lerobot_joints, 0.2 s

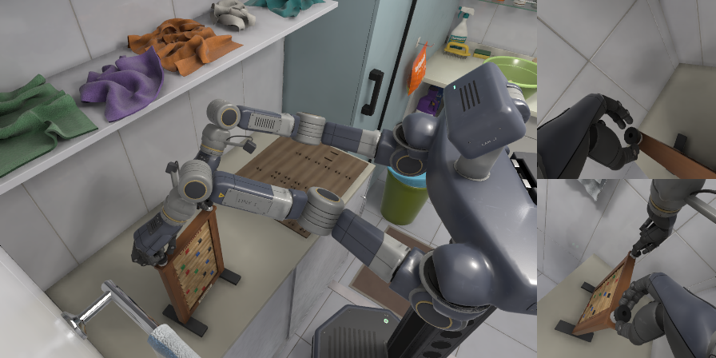R joints 13 91 -56 51 85 -84 -27, 622 -26 1153, 0 0 -100, 44 90 0, 22, tips 14 28 125, 24 65 125, 7 65 125, -10 43 56, -22 42 51. L joints -33 92 57 49 -82 -80 21, 690 153 1153, 0 0 -100, -83 -56 0, 33, tips 15 -23 124, 24 -71 126, 6 -71 125, -10 -40 66, -22 -39 60. Torso joints 608. Base. Camera 377 571 1852, 9 -70 -70, -99 -14 0
{"right_j1.pos": 13.0, "right_j2.pos": 90.9, "right_j3.pos": -56.0, "right_j4.pos": 51.4, "right_j5.pos": 85.4, "right_j6.pos": -83.7, "right_j7.pos": -27.4, "right_grip.pos": 23, "right_thumb_x.pos": 13.6, "right_thumb_y.pos": 28.1, "right_thumb_z.pos": 124.5, "right_index_x.pos": 23.7, "right_index_y.pos": 64.7, "right_index_z.pos": 124.9, "right_middle_x.pos": 7.1, "right_middle_y.pos": 65.2, "right_middle_z.pos": 125.2, "right_ring_x.pos": -10.3, "right_ring_y.pos": 43.0, "right_ring_z.pos": 56.0, "right_little_x.pos": -22.0, "right_little_y.pos": 41.8, "right_little_z.pos": 50.6, "left_j1.pos": -33.0, "left_j2.pos": 91.9, "left_j3.pos": 57.4, "left_j4.pos": 48.6, "left_j5.pos": -81.9, "left_j6.pos": -80.4, "left_j7.pos": 20.7, "left_grip.pos": 34, "left_thumb_x.pos": 15.0, "left_thumb_y.pos": -23.5, "left_thumb_z.pos": 123.8, "left_index_x.pos": 23.6, "left_index_y.pos": -71.2, "left_index_z.pos": 125.6, "left_middle_x.pos": 6.0, "left_middle_y.pos": -70.8, "left_middle_z.pos": 124.7, "left_ring_x.pos": -9.8, "left_ring_y.pos": -40.0, "left_ring_z.pos": 66.0, "left_little_x.pos": -21.6, "left_little_y.pos": -39.2, "left_little_z.pos": 59.8, "t1.pos": 607.5, "forward.pos": 0.0, "left.pos": 0.0, "turn_left.pos": 0.0}

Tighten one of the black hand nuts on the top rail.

{"right_j1.pos": 13.1, "right_j2.pos": 90.4, "right_j3.pos": -56.0, "right_j4.pos": 51.5, "right_j5.pos": 85.2, "right_j6.pos": -83.4, "right_j7.pos": -27.5, "right_grip.pos": 7, "right_thumb_x.pos": 13.8, "right_thumb_y.pos": 43.5, "right_thumb_z.pos": 120.5, "right_index_x.pos": 22.6, "right_index_y.pos": 59.0, "right_index_z.pos": 123.4, "right_middle_x.pos": 6.2, "right_middle_y.pos": 56.5, "right_middle_z.pos": 121.9, "right_ring_x.pos": -10.4, "right_ring_y.pos": 43.2, "right_ring_z.pos": 56.0, "right_little_x.pos": -21.6, "right_little_y.pos": 41.8, "right_little_z.pos": 50.5, "left_j1.pos": -33.2, "left_j2.pos": 91.0, "left_j3.pos": 57.5, "left_j4.pos": 49.4, "left_j5.pos": -81.5, "left_j6.pos": -79.9, "left_j7.pos": 20.5, "left_grip.pos": 36, "left_thumb_x.pos": 15.1, "left_thumb_y.pos": -22.2, "left_thumb_z.pos": 123.8, "left_index_x.pos": 23.7, "left_index_y.pos": -71.7, "left_index_z.pos": 125.7, "left_middle_x.pos": 6.0, "left_middle_y.pos": -71.3, "left_middle_z.pos": 124.8, "left_ring_x.pos": -9.8, "left_ring_y.pos": -40.1, "left_ring_z.pos": 66.3, "left_little_x.pos": -21.4, "left_little_y.pos": -39.2, "left_little_z.pos": 60.2, "t1.pos": 607.5, "forward.pos": 0.0, "left.pos": 0.0, "turn_left.pos": 0.0}
